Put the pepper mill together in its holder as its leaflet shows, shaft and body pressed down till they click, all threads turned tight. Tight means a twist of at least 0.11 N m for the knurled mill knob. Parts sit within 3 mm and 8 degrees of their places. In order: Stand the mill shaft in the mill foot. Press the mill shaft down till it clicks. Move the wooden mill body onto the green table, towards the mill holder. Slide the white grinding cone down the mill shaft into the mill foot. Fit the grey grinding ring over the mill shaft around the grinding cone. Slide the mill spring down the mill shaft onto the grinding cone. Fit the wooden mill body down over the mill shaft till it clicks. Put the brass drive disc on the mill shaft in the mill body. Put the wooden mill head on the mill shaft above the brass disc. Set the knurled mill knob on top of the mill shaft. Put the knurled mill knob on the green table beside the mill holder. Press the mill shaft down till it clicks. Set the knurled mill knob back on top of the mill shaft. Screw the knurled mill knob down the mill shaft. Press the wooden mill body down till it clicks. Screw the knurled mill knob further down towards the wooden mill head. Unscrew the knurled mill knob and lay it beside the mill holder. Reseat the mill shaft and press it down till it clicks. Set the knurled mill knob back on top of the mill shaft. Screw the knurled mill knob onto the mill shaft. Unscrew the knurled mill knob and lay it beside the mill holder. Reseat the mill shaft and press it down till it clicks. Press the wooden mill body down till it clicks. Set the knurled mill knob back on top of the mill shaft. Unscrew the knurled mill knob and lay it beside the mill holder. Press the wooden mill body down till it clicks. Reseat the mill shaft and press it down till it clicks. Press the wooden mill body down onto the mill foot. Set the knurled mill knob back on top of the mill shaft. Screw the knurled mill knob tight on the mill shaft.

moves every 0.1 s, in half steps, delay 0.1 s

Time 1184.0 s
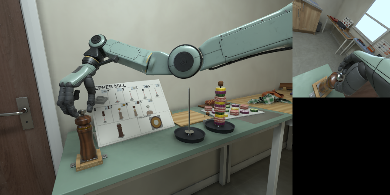C511 R440531372500600500440499420037t519528649i531584650m508584650r487548580e531496367

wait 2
Rt500504500i500496500m500496500
Rt500505500i500494500m500495500
Rt500505500i500494500m500495500
Rt500505500i500494500m500495500
Rt500504500i500494500m500495500
Rt500504500i500494500m500495500
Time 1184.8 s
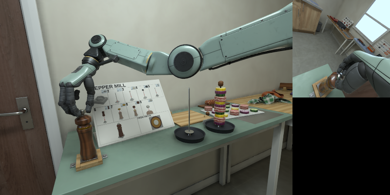C511 R440531372500600500440499420022t519535649i531575650m508577650r487548580e531496367

Rt500501500i500494500m500495500
Rt500499500i500499500m500495500
Rt500501500i500497499m500499500
Rt500503499r500500499
hold
Rr500500498
hold
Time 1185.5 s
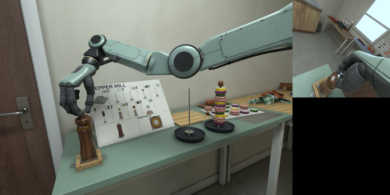C511 R440531372500600499440499420018t519536649i531572650m508573650r487548578e531496367

hold
Rt501506499i499496499m500498499r500501499
Rr500501497
R500498500t501507499r500500496
R500496500m500498499r500500497
Rr500500497
Ri499495499r500501497
hold
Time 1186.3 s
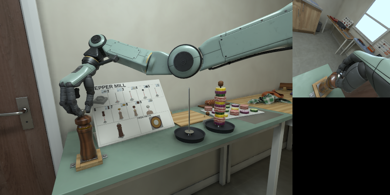C511 R440531372500600499440499420017t520537649i531572651m508573650r487549573e531496367

hold
R500496500t501510497i499494498m500496498r500501499
R500494500t501514496i498492497m500494497r500501498
Rt501516495i498491497m500493497
R502492499t501517495i498490496r500501498
R503490500502502499500i498490497r500501498
R501490502502508499500m499493497
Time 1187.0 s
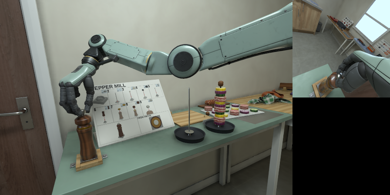C511 R440531372500600500440500420016t519537649i531572650m508573649r487551569e531496367

R500488500500522500500
R502490499501538502500
R503494497501552502500
R503494497500560500500t504516495
R502494499500564500500
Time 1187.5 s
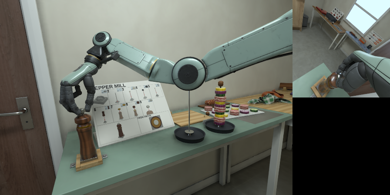C511 R440530372500600500420500440016t518537649i531572651m508573650r487552568e535507364

R502494499500570500500
R502496499500578500500
R502494499502584499500
R502494499502586499500
R500494497502586499500
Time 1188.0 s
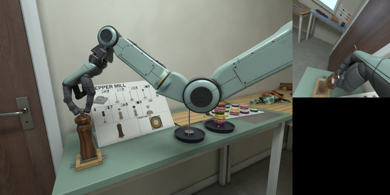C511 R440530372500600499401500515016t519538649i531572651m508572649r487552568e539523351

R502494499503586497500
R502494499503586497500
R502494499503584497500
R500492497503584497500
R500492497502578499500
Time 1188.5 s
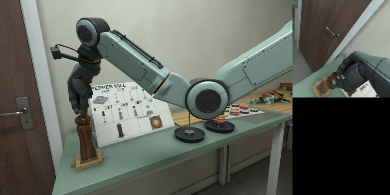C511 R440531372500600499444501583016t519538649i531572651m508572649r487552568e533517339

R502492499502566499500
R503494500503560497500
R503494500502558499500
R500492497500550500500
R500492497500542497500
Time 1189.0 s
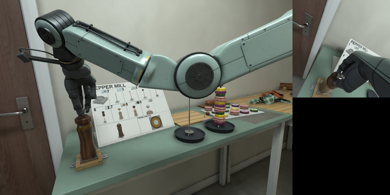C511 R440531371499600500503500600016t519538649i531572651m508572649r487552568e525499335

R503494500500528497500
R503494500500512500500
R503496500
hold
R502496499
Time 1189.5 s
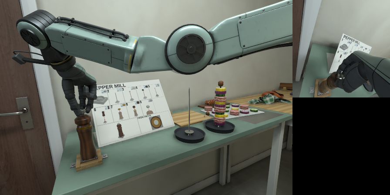C511 R440531371500600500520500598016t519538649i531572651m508572649r487552568e523492335

R502496499
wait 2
Rt503514496m500494498
Rt501507499i499496499m500497499
Rt500499500i500501500m500501500
hold
Ri500501500
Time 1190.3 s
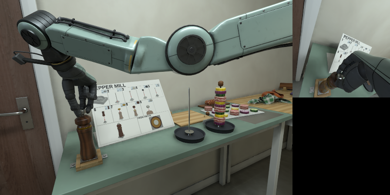C511 R440531371500600500520500598017t519536649i531573651m508573650r487552568e523492335

Rt500500499m500501500
Rt500499500i500501500m500502500
Rt500494500i499506499m500506499r500499502
Rt501491500i500513499m500509500r500498506
Rt501493500i500510499r500499506
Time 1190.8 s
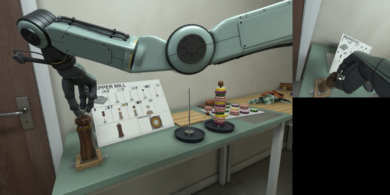C511 R441530371500600500520500598030t519531649i530580650m508580649r487550570e523492335

Rt500498500i500504500r500499507
Ri500499500r500499506
Rt500501500
Rr500499503
hold
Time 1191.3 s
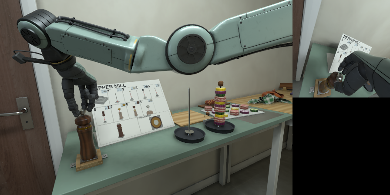C511 R441531371500600500520500598036t519528649i531584650m508584650r487548579e523492335

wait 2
R500500500500488500500
R500500500500470500500
R501500502500458500500
R501500502500450500500
R500502500500444500500
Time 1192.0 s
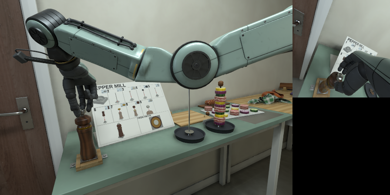C511 R441531371500600500495500600036t519528649i531584650m508584650r487548580e527506336

R500502500500444500500
R501500502498436501500
R501500502498424501500
R501502502500418500500
R501502502500416500500
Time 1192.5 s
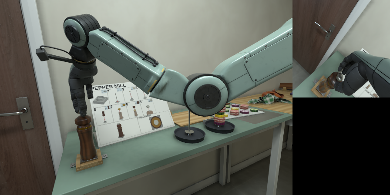C511 R441531371500600500436500577036t519528649i531584650m508584650r487548580e536521342

R500500500498414501500
R498500501497414500500
R500502503497414500500
R501502502496416501500
R500500500496416501500
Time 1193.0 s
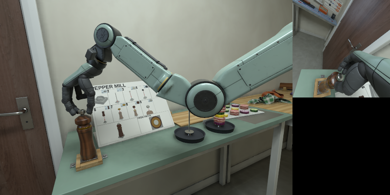C511 R441531371500600501400500504036t519528649i531584650m508584650r487548580e539521355

R498498501497420500500
R498500501497430500500
R500500500497436500500
R501500502497438500500
R501500502497446500500
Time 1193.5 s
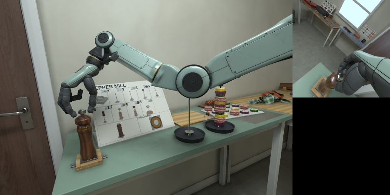C511 R440531371500600501418500443036t519528649i531584650m508584650r487548580e535509363

R500498500497458500500
R502498499500478500500
R502498499500494500500
hold
hold
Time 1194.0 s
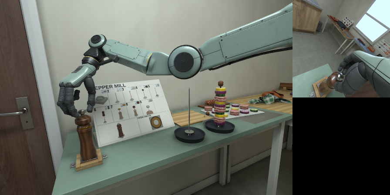C511 R441531371500600500440500420036t519528649i531584650m508584650r487548580e531496367

hold
hold
R498500501
hold
hold
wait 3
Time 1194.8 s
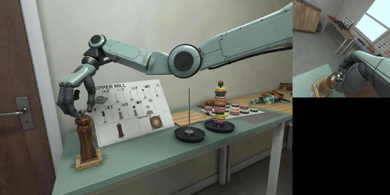C511 R440531372500600500440500420036t519528649i531584650m508584650r487548580e531496367

hold
Rt500503500i500496500m500496500
Rt500505500i500494500m500495500
Ri500494500m500495500
Rt500504500i500494500m500495500
Rt500504500i500494500m500495500
Rt500504500i500494500m500495500
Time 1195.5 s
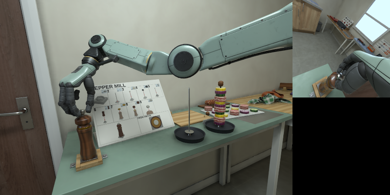C511 R440531372500600500440500420022t520534649i531575650m508576650r487548580e531496367

Rt500504500i500494500m500495500
Rt500499500i500499500m500495500
Rm500495500
Rt500502499i499496499m500500499
Rr500500499
hold
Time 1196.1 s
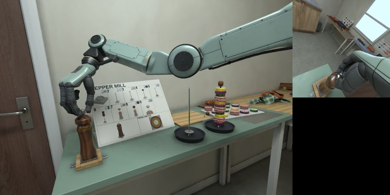C511 R440531372500600500440500420019t520534649i531572650m508571650r487548580e531496367

Rt500503500i500498499r500500498
hold
hold
Rt501506499i499497499m500498500r500500499
Rr500501497
R500498500i499496499
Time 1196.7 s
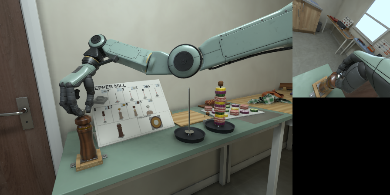C511 R440531372500600500440500420018t519536649i531572650m508572650r487548577e531496367

Rm500498499r500500497
Rt501506499r500501497
R500496500
hold
Rt501506498r500500499
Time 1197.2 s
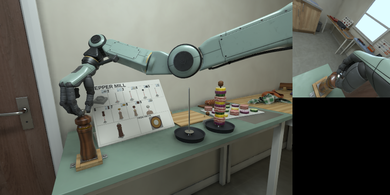C511 R440531372500600500440500420017t519536649i531572650m508572650r487550573e531496367

hold
Rr500500499
Rt501508498i499495499m500497499
Rt502513497i499493498m500495498r500501499
R501498502t502515496i499491497m500494497r500501498
R501496502t502515496r500501497
R500494500t502515496
R500494500500502500500
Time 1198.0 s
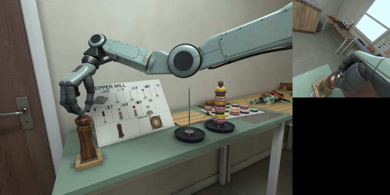C511 R440530372500600500440500420015t519537648i531571650m508571649r487551569e531495367

R502496499500506500500
R502498499500522500500
R500498500500540500500t502516496m500494498r499501499
R500500500502552499500
R502500499502560499500i498491497
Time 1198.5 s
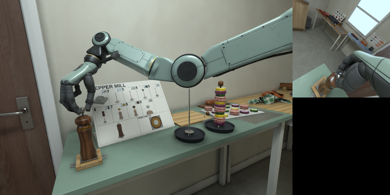C511 R440530372500600500423500436015t519537649i531571650m508572649r486552568e533503366

R502500499500564500500m499493497
R502500499500570500500
R502500499502578499500
R500500497502582499500
R500500497502584499500
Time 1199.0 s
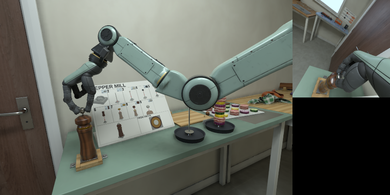C511 R441530372500600499400500507015t519537649i531571650m508571649r486552567e539521354

R499500498502586499500
R499500498502586499500
R500500497503586497500
R500498497503584497500
R499498498503582497500
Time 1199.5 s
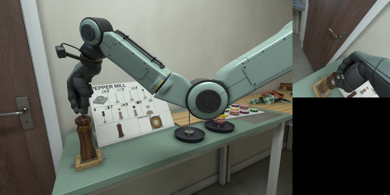C511 R441530372499600499438500579015t519537649i531571650m508571649r486552567e535519341

R499500498502576499500
R499500498502568499500
R502498499502560496500
R502498499500556497500
R499498498502550499500
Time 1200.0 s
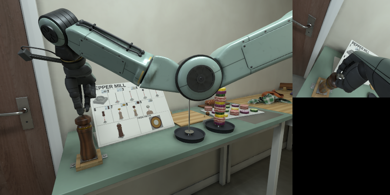C511 R441530372500600500493500600015t519537649i531571650m508571649r486552567e528507336

R499498498502542499500
R502500499500528500500
R503502500
R500502500
R500502500
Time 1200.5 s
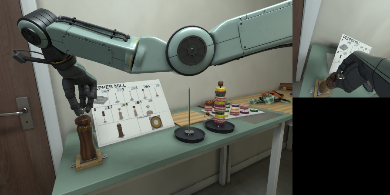C511 R441530371500600500520500598015t519537649i531571650m508571649r486552567e523492335

hold
hold
hold
R500500500
R500502503
hold
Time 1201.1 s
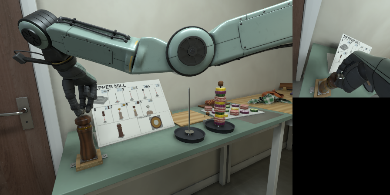C511 R441531371500600500519500598015t519537649i531571650m508571649r486552567e523493335

R501502502
hold
hold
R500502500
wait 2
Rt502508498i499495499m500497499
Rt500501500i500499500m500499500
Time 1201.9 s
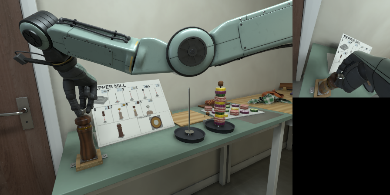C511 R441531372500600500519500598015t519537649i531571650m508571649r486552567e523493335

Rt500499500i500501500m500501500
hold
Rt500500499i500501500m500501500
Rt500499500i500501500m500502500
Rt500495500i500506500m500506500r500500501
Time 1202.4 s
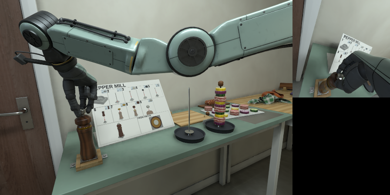C511 R441531372500600500519500598020t520535649i531573651m508573650r486552567e523493335

Rt500492500i499512499m500510500r500498505
Rm500509500r500499506
Rt500497500i500506500r500499506
Ri500501500r501499506
Rr501498505
